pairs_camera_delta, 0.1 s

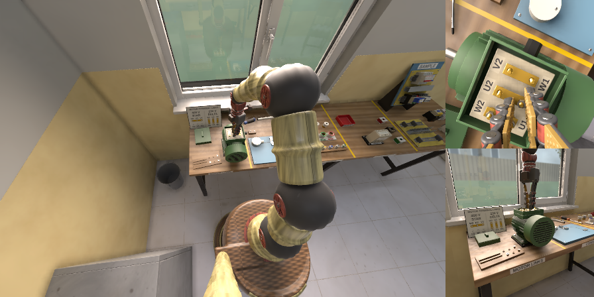R 76 -103 930, 0 53 85, 55 71 -44, 14. Camera 950, 0 -52 -86

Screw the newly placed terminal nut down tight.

position x=+0 y=+1 z=+0 rotation rx=+0.0 ry=-9.2 rz=-15.5 grip=-14
